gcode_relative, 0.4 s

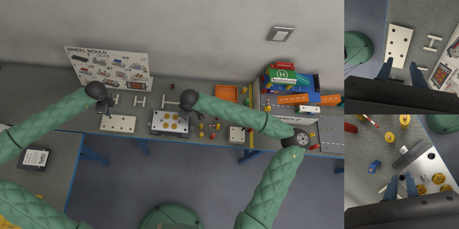R 707 -86 100, 0 0 -100, -84 54 0, 20. L 709 309 171, 0 -1 -100, 99 -10 0, 42. Base. Camera 280 -7 1248, 35 0 -94, 0 -100 0

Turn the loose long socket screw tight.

T1 G91 G1 X0.1 Y-0.2 Z-0.4 A-0.1 B0.1 C-0.7 S0.0
